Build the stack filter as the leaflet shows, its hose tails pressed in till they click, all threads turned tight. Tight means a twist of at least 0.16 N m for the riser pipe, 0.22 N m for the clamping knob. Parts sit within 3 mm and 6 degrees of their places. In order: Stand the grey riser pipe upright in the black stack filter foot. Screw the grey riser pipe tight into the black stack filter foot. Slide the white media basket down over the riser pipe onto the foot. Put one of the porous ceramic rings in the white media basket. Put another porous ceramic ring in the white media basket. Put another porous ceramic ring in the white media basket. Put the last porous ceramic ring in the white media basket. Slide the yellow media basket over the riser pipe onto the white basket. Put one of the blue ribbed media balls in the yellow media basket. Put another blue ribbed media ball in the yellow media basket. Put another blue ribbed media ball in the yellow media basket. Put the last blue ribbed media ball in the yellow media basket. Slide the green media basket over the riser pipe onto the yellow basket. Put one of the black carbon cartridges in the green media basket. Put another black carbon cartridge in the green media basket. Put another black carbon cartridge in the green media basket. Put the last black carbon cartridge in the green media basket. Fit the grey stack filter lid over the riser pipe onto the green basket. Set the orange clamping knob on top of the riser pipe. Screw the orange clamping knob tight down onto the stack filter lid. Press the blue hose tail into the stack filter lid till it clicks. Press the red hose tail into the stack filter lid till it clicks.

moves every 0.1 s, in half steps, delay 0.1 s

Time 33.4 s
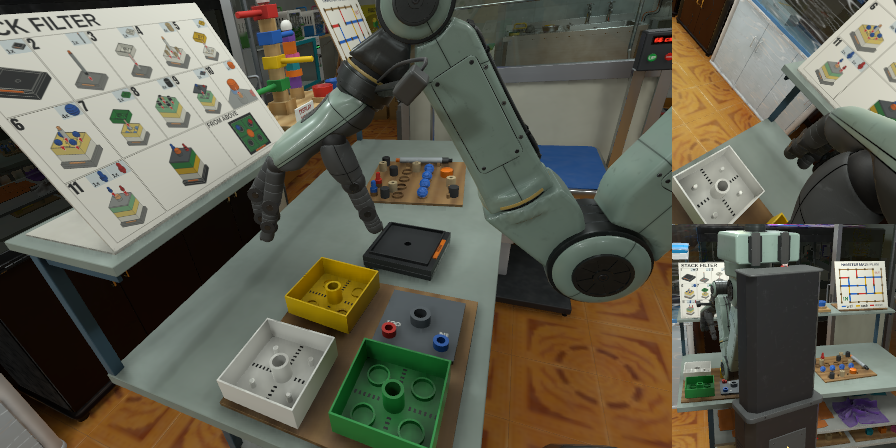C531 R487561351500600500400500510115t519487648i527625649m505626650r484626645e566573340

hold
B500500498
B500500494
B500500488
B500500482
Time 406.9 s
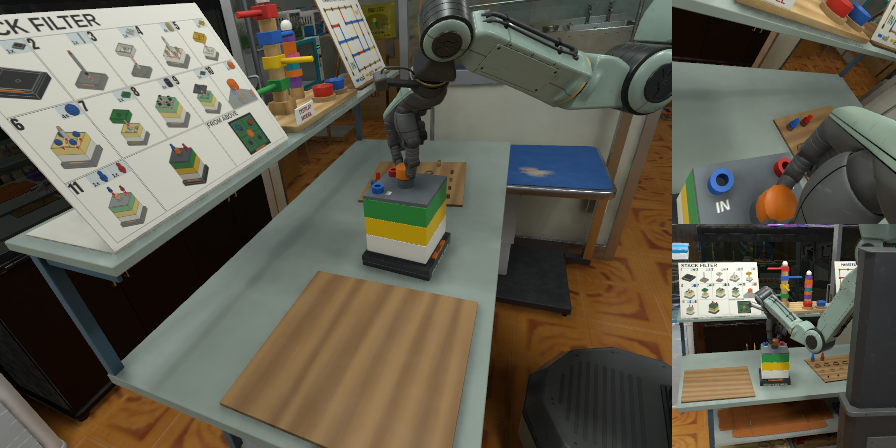C531 R525572419502600492476508597019t521529649i520580650m508554576r487551567e616541407

R502500498500470500500t500499500i500501500
R502500498500448500500
R500500498500432500500t499499500
R500500498500424500500t499499500i500500499
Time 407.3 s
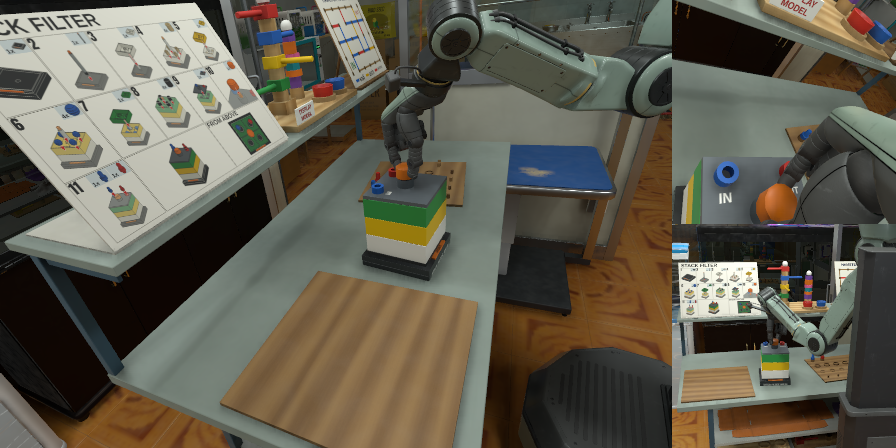C531 R525573419504600493456508590021t521528649i520583650m508554576r487551567e620543408

R498500498500420500500t500497500i500501500
R498500498500422500500t500494500i500507499m500499503r500499503
R500500498498422500500t500496500m500499507r500498506
R500500498498424500500t499498500i500504500r500499508
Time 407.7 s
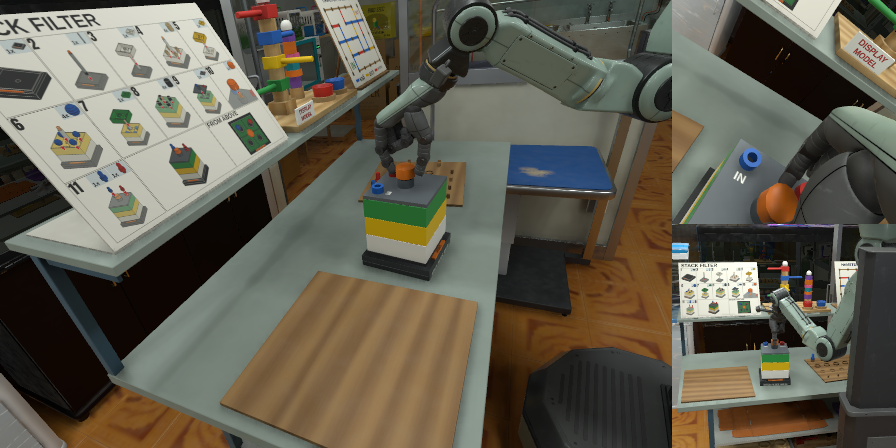C531 R525573419508600497414509550025t521526649i520585650m508554576r487551568e628547413

R500500500498426500500m500500507r500499507
R500498500498426500500i500499500m500500507r500499506
R500500500500424500500m500499506r500499504
R500500500500422500500i500499500
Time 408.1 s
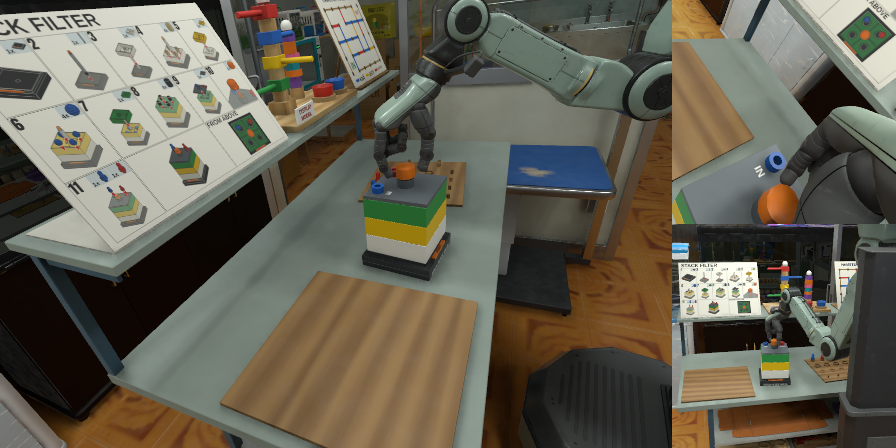C531 R525573419509600501401509495029t520524649i520589650m508553586r487549577e628547418

R500500500498422500500r500500501
R500500500498422498500m500500501r500500501
R502500500500420498500
R502500498500418498500
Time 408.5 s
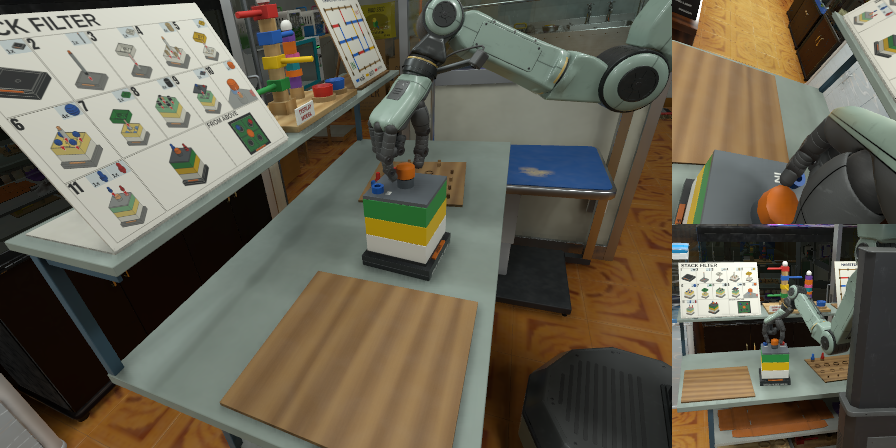C531 R525573419506600507425509434028t520524649i520589650m508552589r487548579e618542424

R502500500500418498500i500499500
R500500500500424498500
R500500500500432498500t500505499i500495499m500500499r500500499
R502498500500456498500t500502500i500498500m500501500r500500501
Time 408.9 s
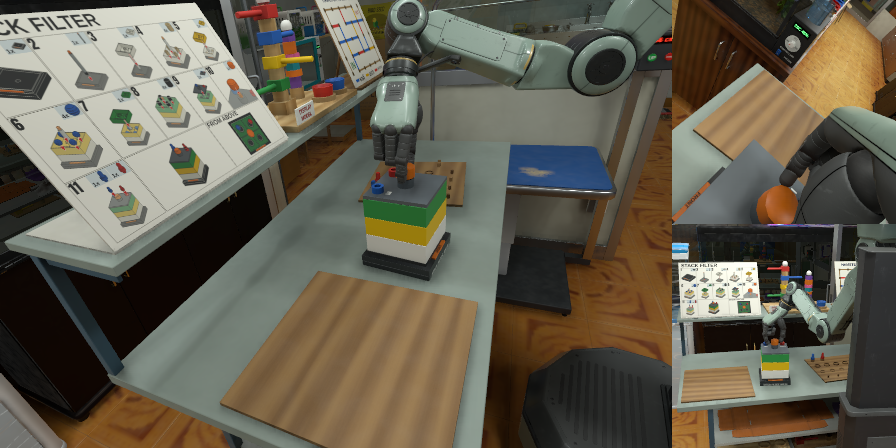C531 R525573418503600509469509405027t520524649i520588650m508552589r487548580e609536427

R502498500500484500500t500504500i500496500r500500501
R502498500500498500500t500503500i500497500
Ri500496500
R500500500t500498500i500496500r500500499
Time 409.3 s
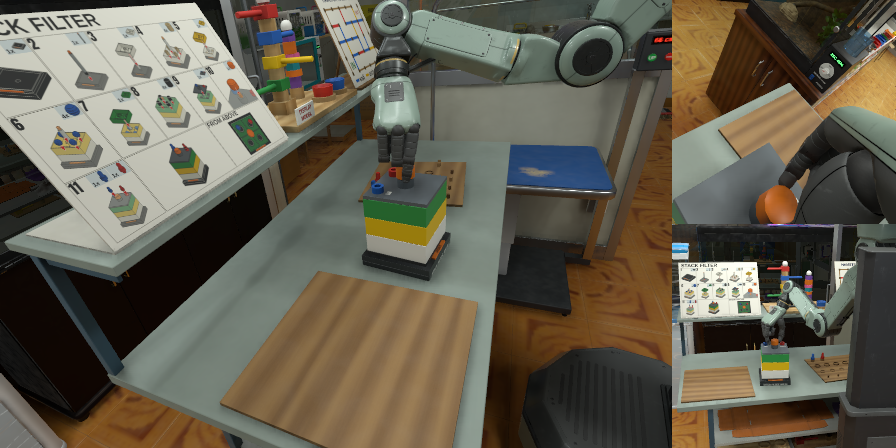C531 R525573418501600509488509401022t520527649i520584650m508553589r487548580e605532428

Rt500498500i500496500
Ri500496500
Rt500501500i500499500
Rt500506499i500496499m500500499r500500499
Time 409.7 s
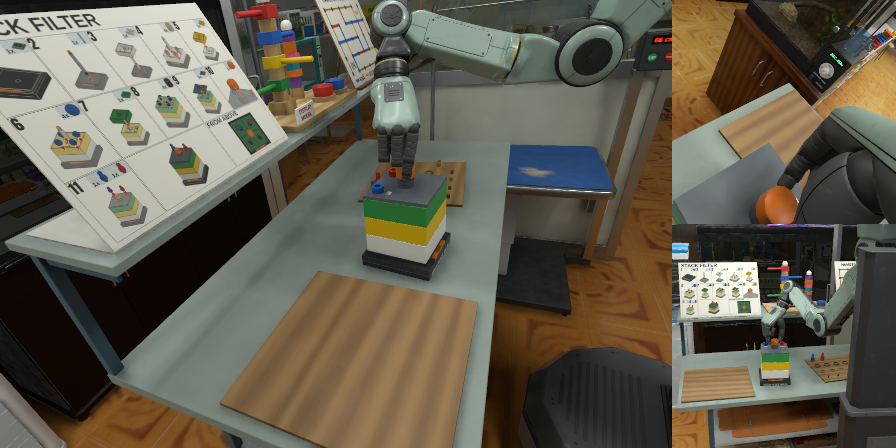C531 R525573418501600509488509401022t519525649i520580650m508553589r487548579e605532427

Rt501511499i502491498m500499496r500500497
Rt501513498i502488497r500500496
Rm500500496
R500500500500518500500t501513498i502487497m500500496r500500497
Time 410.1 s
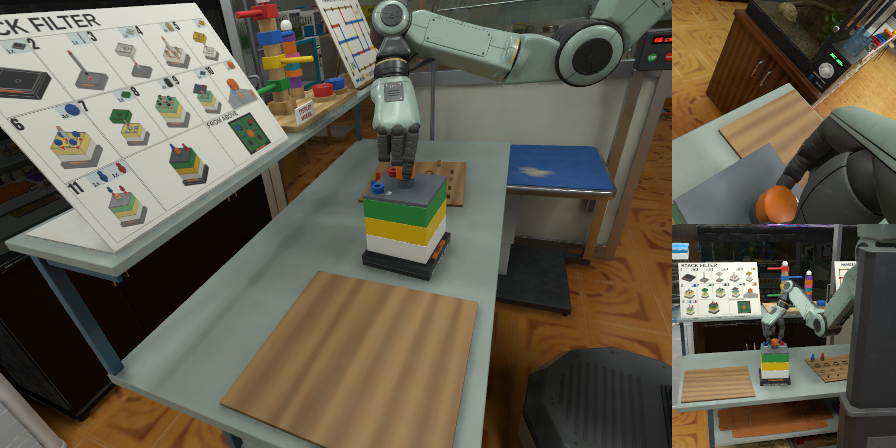C531 R525573418501600509488509401019t520528649i521579650m508552586r487549576e605532427

R500500500500544500500m500500496r500500497
R500500500500564500500m500500496r500500497
R500500502500576502500m500500496r500501497
R500500502500582502500m500500496r500501497
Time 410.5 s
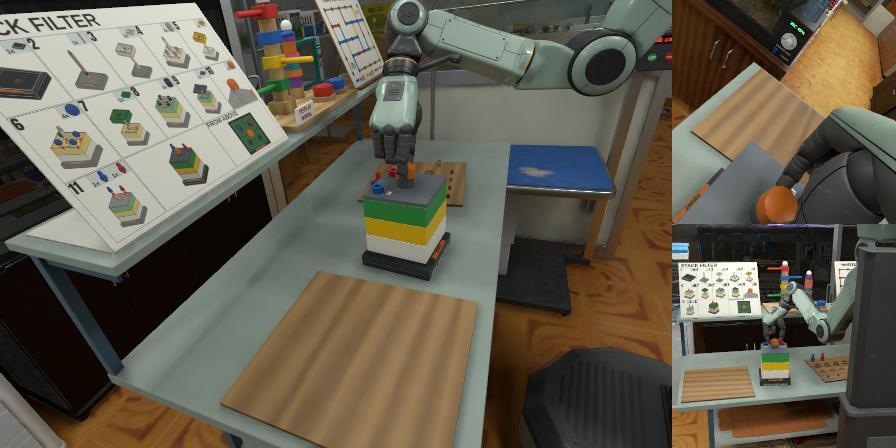C531 R525573418505600508454509412018t518528649i521579650m508552581r487549573e611537427

R500500500500582500500
R500500502500582500500t504512498i501487497m500501497r500501497
R500500502500580502500
R500500502502576502500
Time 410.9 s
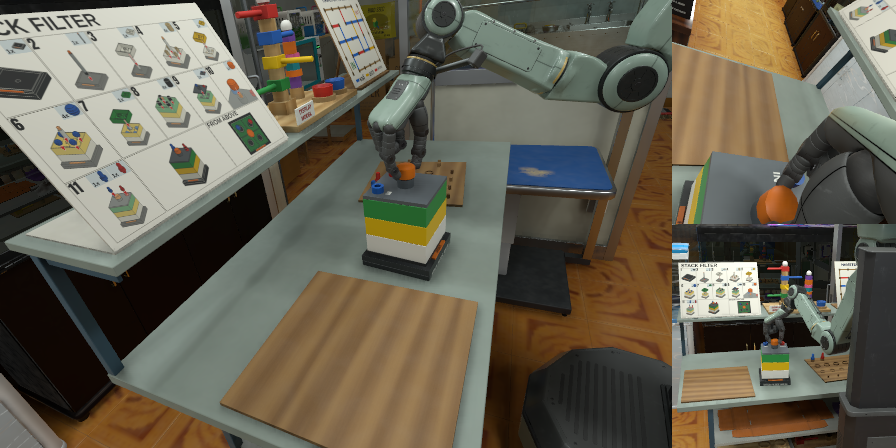C531 R525573419508600504411509456018t518529649i521580650m508553577r487550569e623544422

R502500502502574500500m500501499r500502499
R502500502502576500500
R502502502502576500500
R502502500502574500500
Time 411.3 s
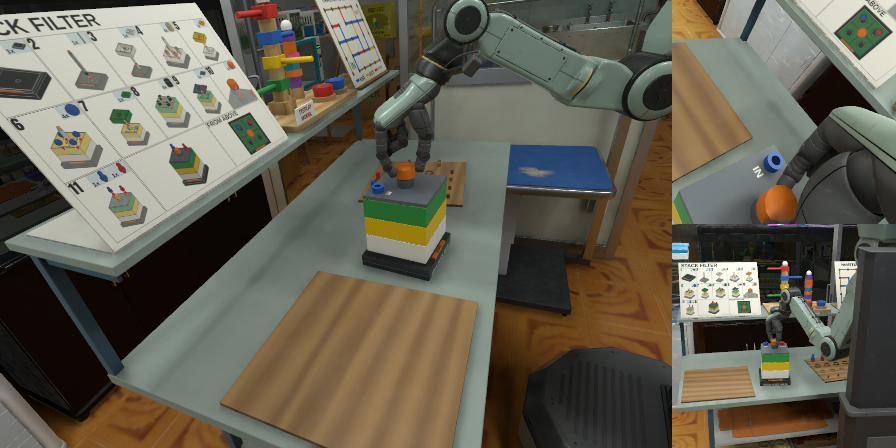C531 R525573419509600499401509511019t519529649i520580650m508554575r487552568e629548417

R502500500502574500500
R502502502502576500500
R504502499500578500500
R504502499500580498500
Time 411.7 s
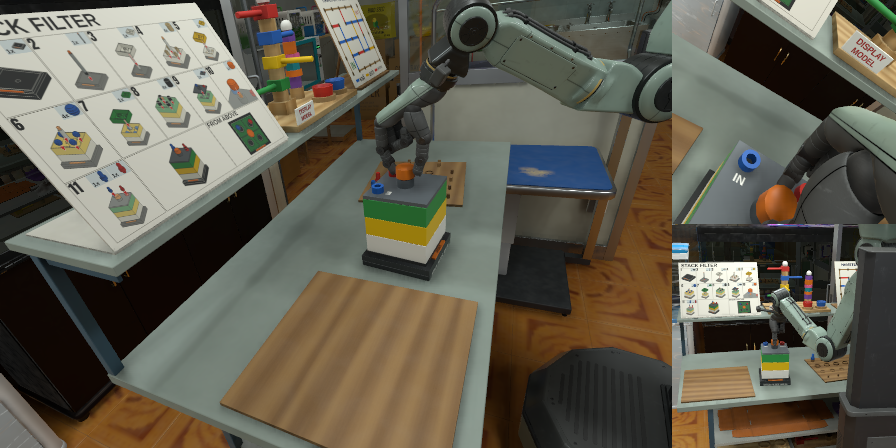C531 R525573419506600495423508563019t520529649i520580650m508554575r487552568e627547412

R504502499502578498500
R504502499502570498500
R504502497502556498500t501507499i501491498
R502502498502530498500t500502500i500498500
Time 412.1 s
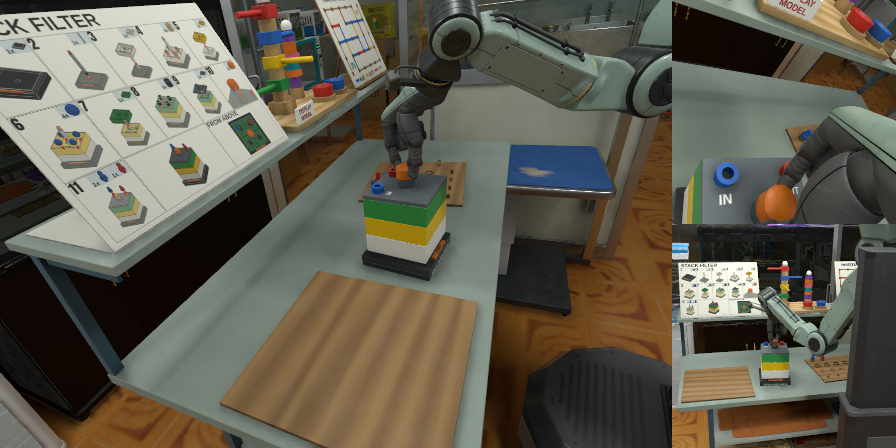C531 R525573419502600492467508594019t520529649i520580650m508554575r487552568e620543408

R502500498500500498500t500499500i500501500
R502500498500468498500
R502502500500444498500t500499500
R500500498500430500500t500498500i500500499
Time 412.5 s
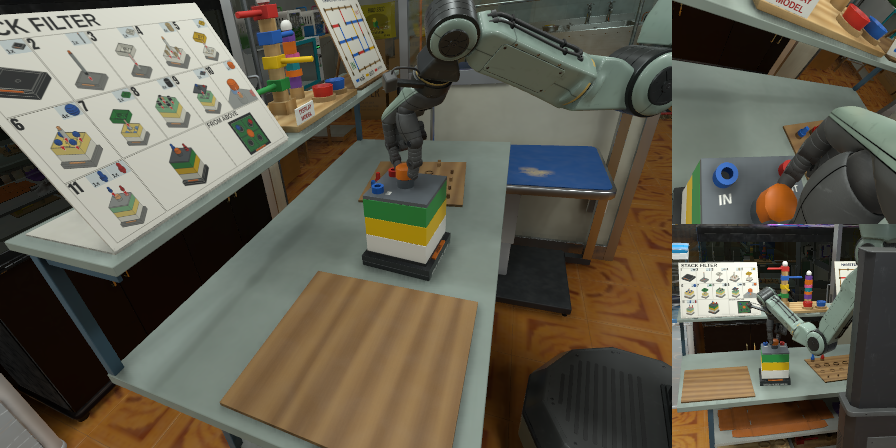C531 R525573419504600493460508591021t520528649i520583651m508554575r487552568e619542408

R498500498500422500500t500496500i500502500
R498500498500420500500t500494500i500506499m500499505r500498504
R498500498500422500500t500496500i500506500m500498509r500497507
R500500498498424500500t500499500i500503500m500499510r500497508
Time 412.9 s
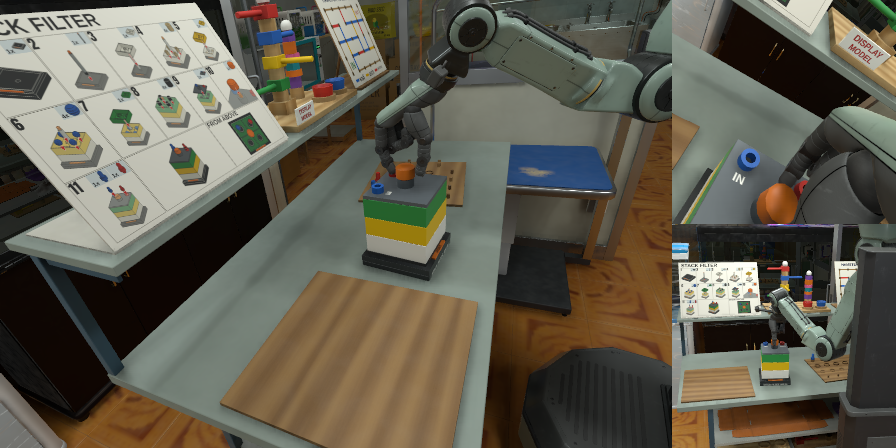C531 R525573419508600496416509554027t520524649i520587650m508553578r487551570e627547412

R500500498498424500500m499500508r500499507
R500500500498424500500m499500505r500499505
R500500500498426500500i500499500
R500500500500426500500m500500502r500500502
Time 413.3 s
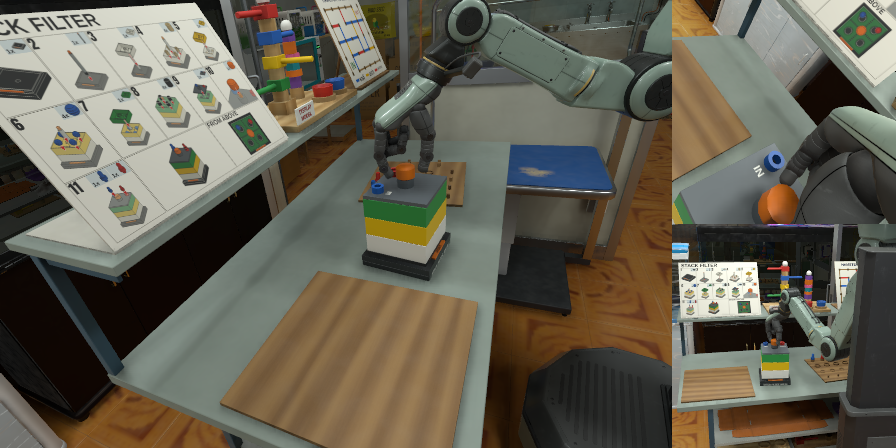C531 R525573419509600501400509499028t520524649i520589650m508552588r487548578e629548417

R500500498500426500500
R500498498498424500500
R502500500498422498500
R502500500500420498500
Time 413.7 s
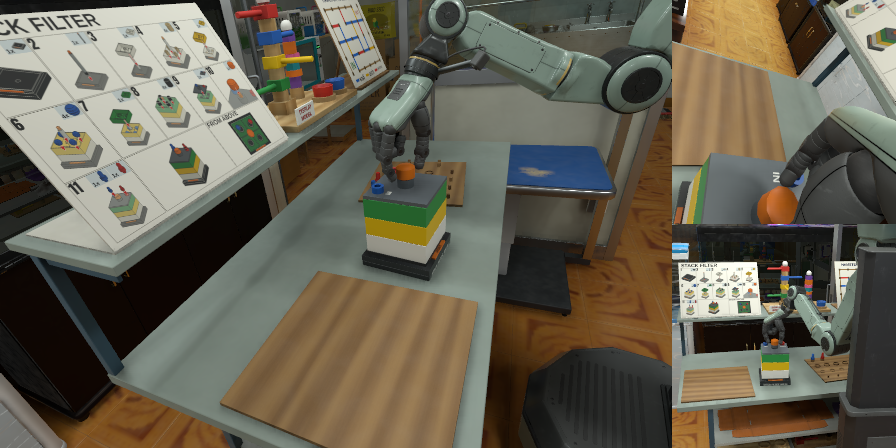C531 R525573418507600506417509445028t520524649i520589650m508552589r487549580e624545422

R500500500500418498500
R500500500500418498500t500502500i500498500
R502500500500424498500i500497499
R502500500500434498500t500507499i500493499m500500499r500500498
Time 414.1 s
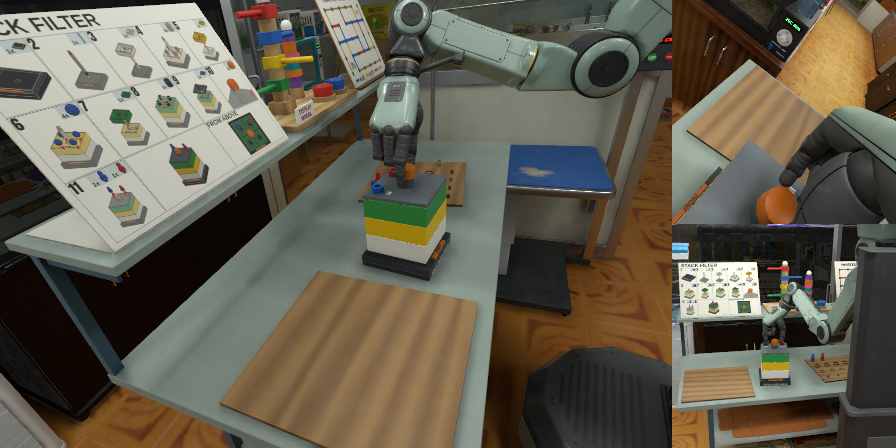C531 R525573418503600509464509407027t520524649i520588650m508552589r487549580e612538426

R502498500500460498500t499502500i499497500m500500501r500499500
R500498500500486500500t499500500i500497501m500500501
Ri500496500r500500501
Ri501494500
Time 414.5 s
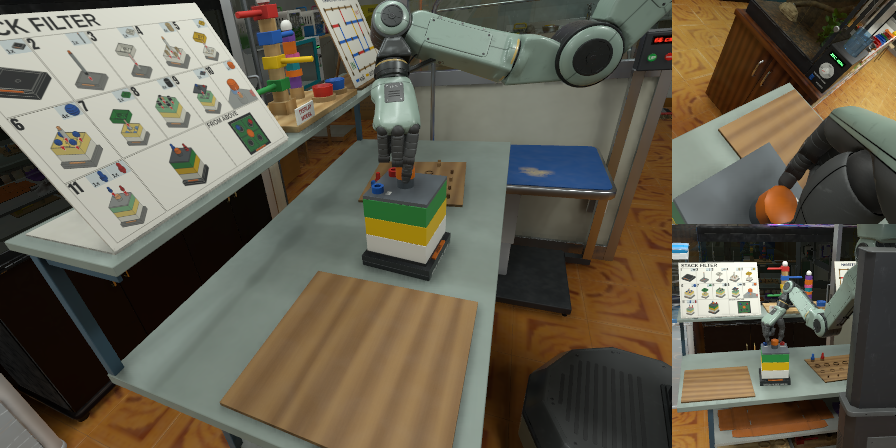C531 R525573418501600509488509401023t520526649i520583650m508552590r487548580e605533427

Ri501493500
Rt500502500i500499500
Rt500508499i500495499m500500499r500500499
Rt501513498i501491497m500499496r500500496
Rt501515497i502488496
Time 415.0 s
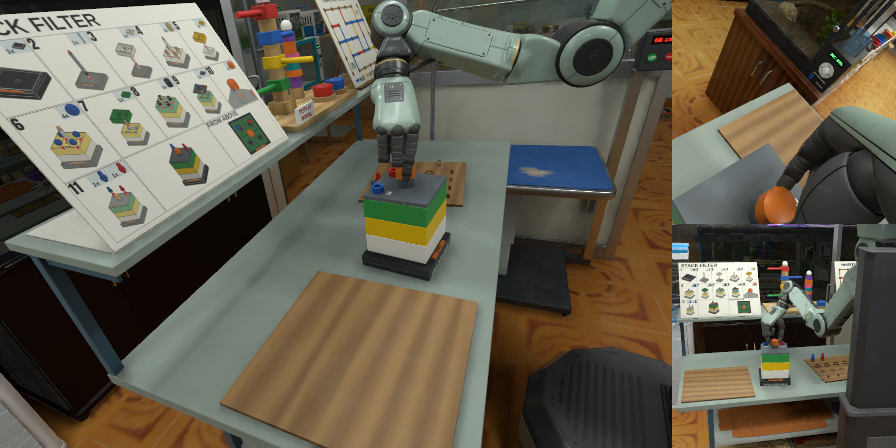C531 R525573418501600509488509401020t520527649i520580650m508552589r487548579e605533427

Rm500500496r500500496
R500500500500520500500t501514497i502486497m500500496r500500497
R500500500500546500500m500500496r500500497
R500498500500566500500m500500496r500500497
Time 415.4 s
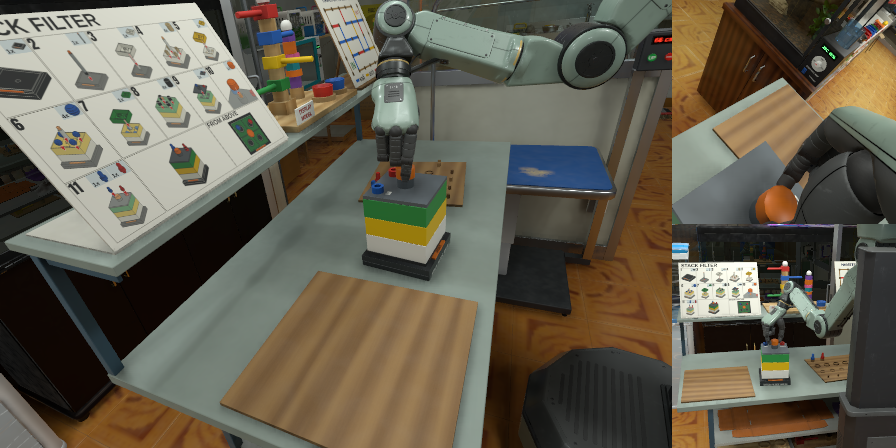C531 R525573418502600509477509403019t519528649i521580650m508552584r487548574e606534427

R500500502500578500500m500500496r500501497
R500500502500582500500
R500500500500582500500m500500496r500501497
R500500502500582502500
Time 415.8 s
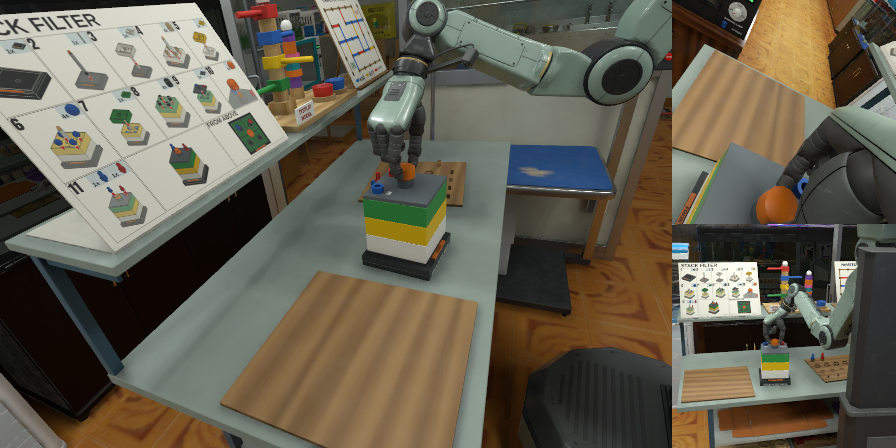C531 R525573418508600506423509437019t518528649i521580650m508552579r487550570e620543424

R502500502502578502500
R502500502502576500500t504514497m500502499r500501498
R502500502502576500500
R502500502502576500500
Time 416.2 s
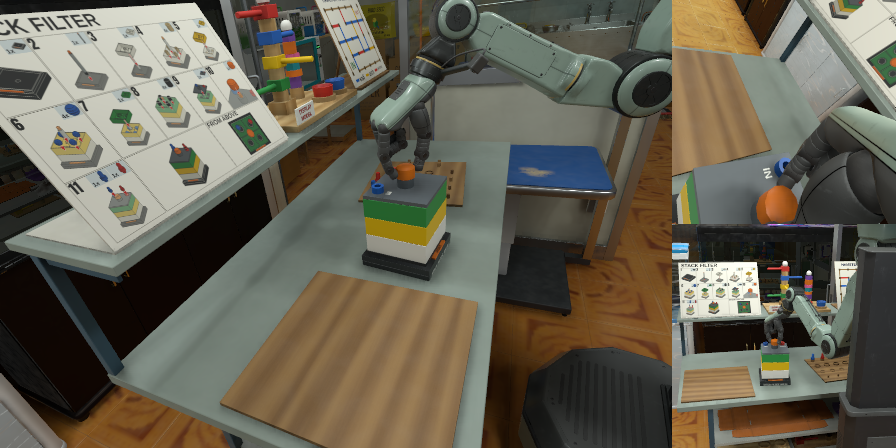C531 R525573419509600501402509484019t518529649i520581650m508553576r487550568e627547420

R502500502502574500500
R504500499502574500500
R504500499502576500500
R504500499500576500500
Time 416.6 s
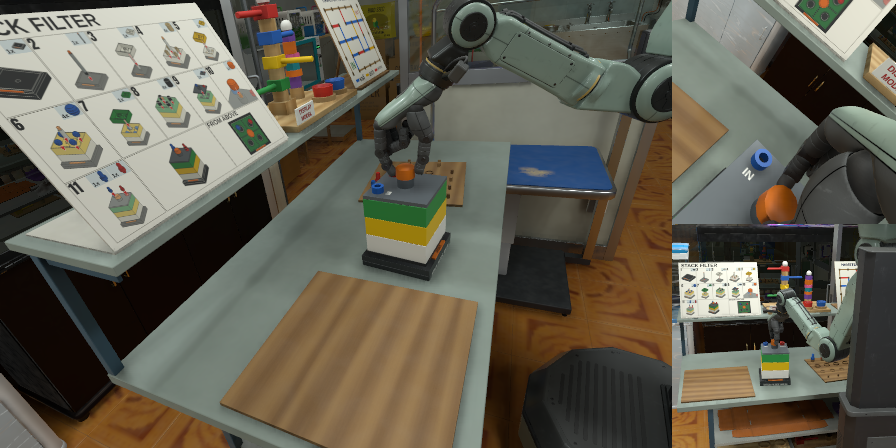C531 R525573419508600497408508539019t519529648i520581651m508554576r487551567e629548415

R504500499500578498500
R504500499502578498500
R504500497502578498500
R504500497502570498500
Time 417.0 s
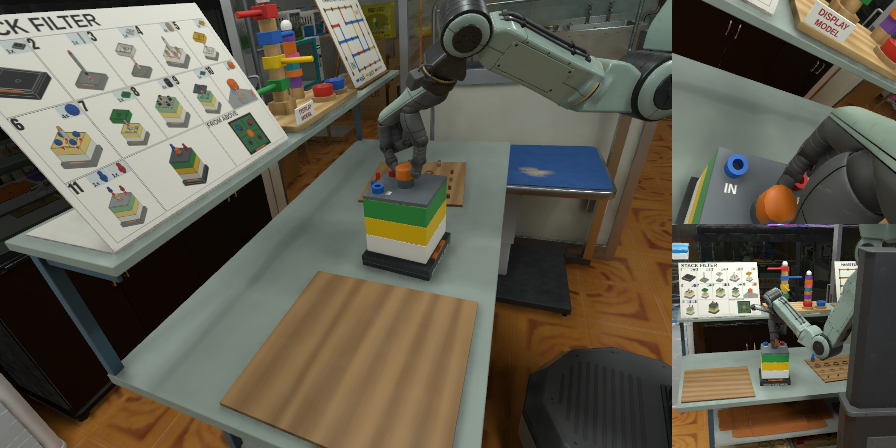C531 R525573419504600493446508584019t520529648i520581651m508554576r487551567e624545410

R504500497502554498500
R502500498500528498500
R502500498
hold
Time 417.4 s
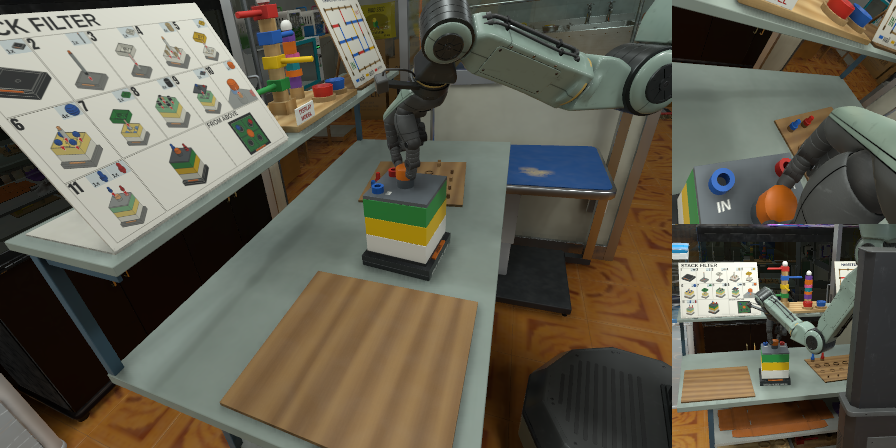C531 R525573419501600492475508597019t520529648i520581651m508554576r487551567e617541407

hold
R501500496500498498500t501507499i501491498r500501500
R501500496500494498500t500501500i500498500r500501500
R502500498500472498500t500499500i500501500r500499500
R502500498500448498500r500499500
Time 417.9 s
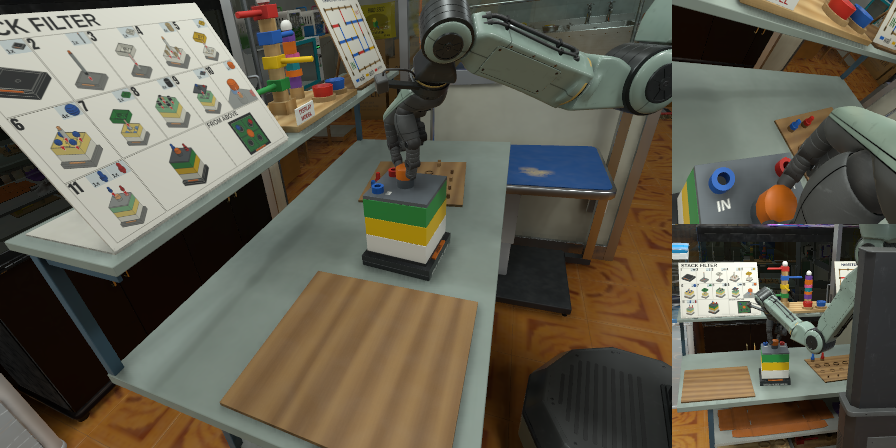C531 R525573419502600493474508596020t520529649i520582651m508554576r487551567e617541407

R500500498500432500500t499499500
R500500498500424500500t499498500i500500499
R500500498500422500500t500496500i500503500
R500500498498422500500t500495500i499507499m500499505r500499505
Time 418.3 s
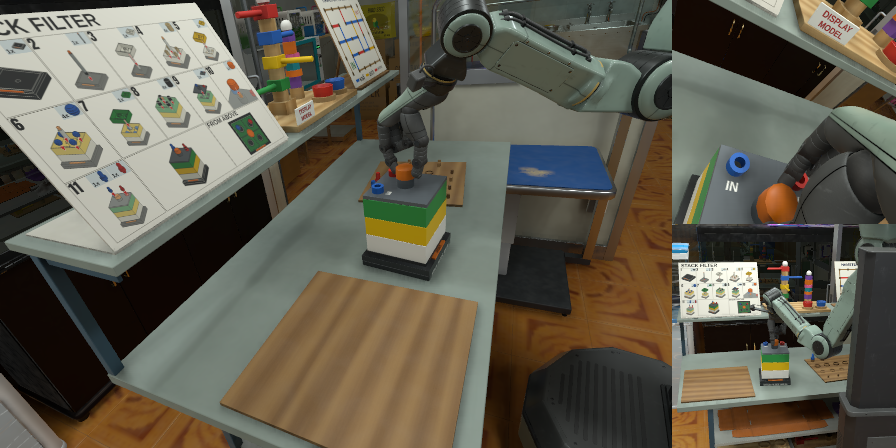C531 R525573419506600495433508574022t520527649i520583651m508554576r487550567e625546410

R500500498498424500500t500497500m500500507r500498507
R498500500500426500500t500499500i500503499m500500507r500497508
R500500500500426500500i500499500m500500507r500499507
R500500500498426500500m500499506r500500505
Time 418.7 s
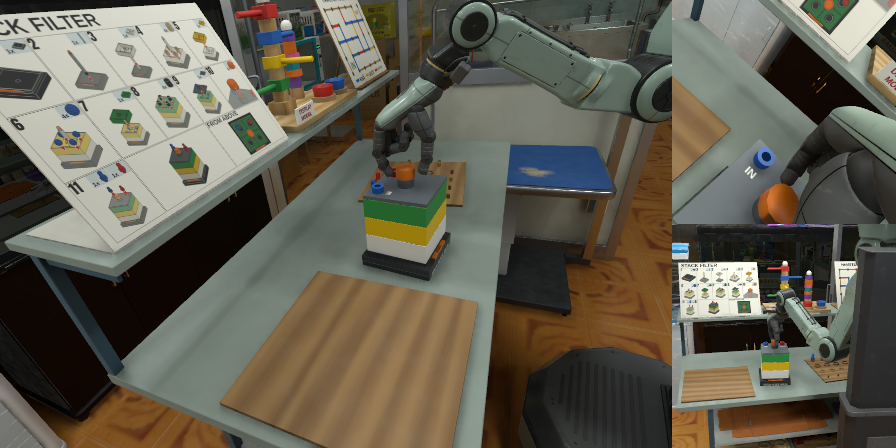C531 R525573419509600499403509524029t520523649i519590650m508553583r487548574e629548415

R500500500498426500500m500499505
R500500498498426500500m500500502
R500500498500424498500m500500501r500500501
R500500500500422498500
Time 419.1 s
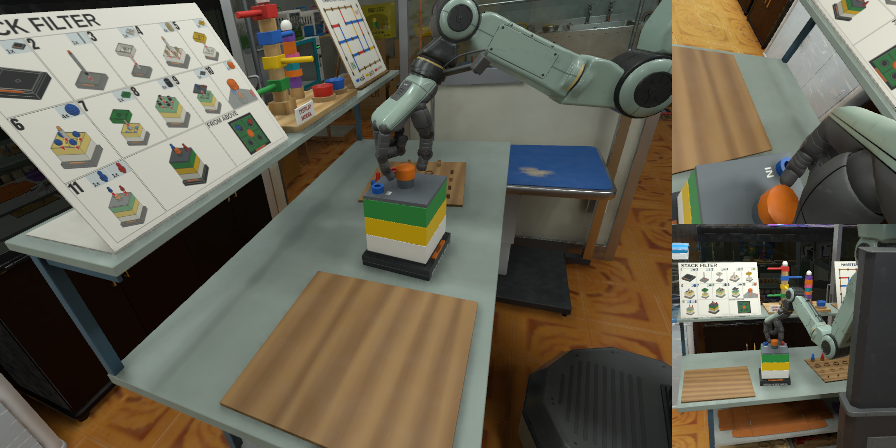C531 R525573418508600504406509468028t520523649i520588650m508552589r487548579e626546420

R500500500498420498500
R502500500500418498500
R502500500500418498500
R502500500500422498500t500503500i500497500
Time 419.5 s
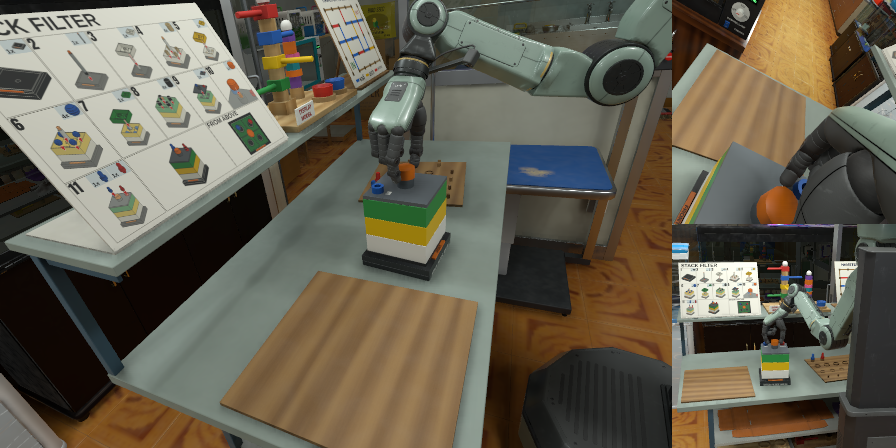C531 R525573418505600508441509420028t520523649i520588650m508552589r487548580e616541425

R500498500500432498500t500504500
R500498500500452498500t500501500i500499500
R500500500500478498500t500503500i500497500
R502500500t499499500i500496500
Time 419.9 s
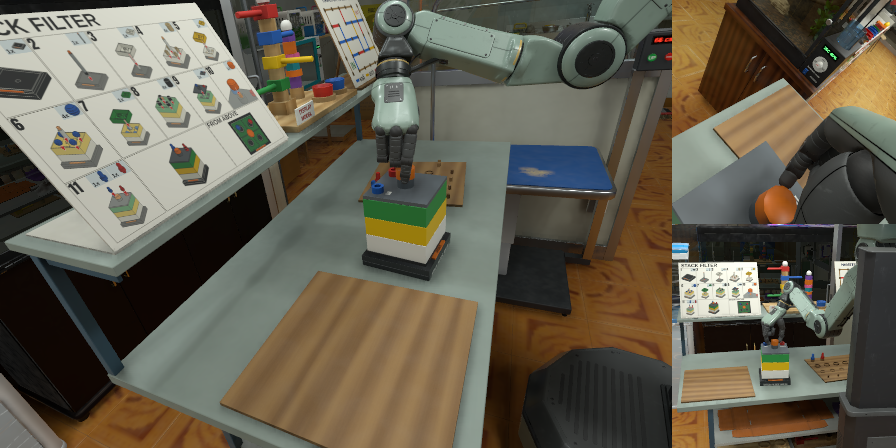C531 R525573418501600509486509401024t520526649i520586650m508552589r487548580e606533427

R502500500500500500500
Rt500499500i501495500
Ri500495500
R500500500
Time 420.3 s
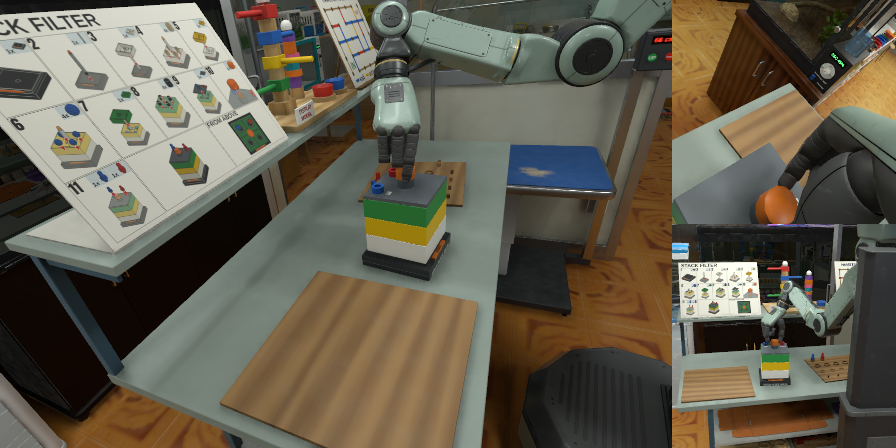C531 R525573418501600509489509401023t519525649i520582650m508552589r487548580e605532427

Ri500495500
Rt500504499i500498499
Rt500509499i501493498m500500498r500501498
Rt501513498i502489497m500500496r500500496
Rt501513498i502488497
R500500500500514500500t501513498i502487497m500500496r500500496
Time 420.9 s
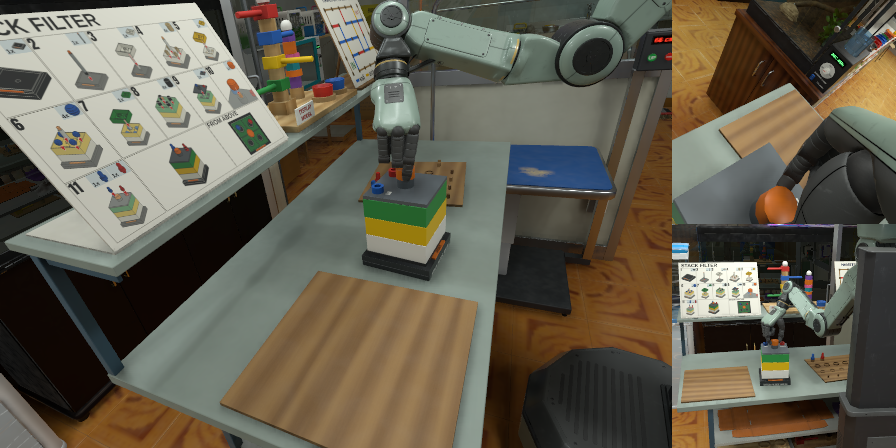C531 R525573418501600509489509401019t520527649i521578650m508552586r487548577e605532427

R500500500500538500500m500500496r500500497
R500498500500560500500m500500496r500500497
R500500502500576502500m500500496r500501497
R498500502500582502500
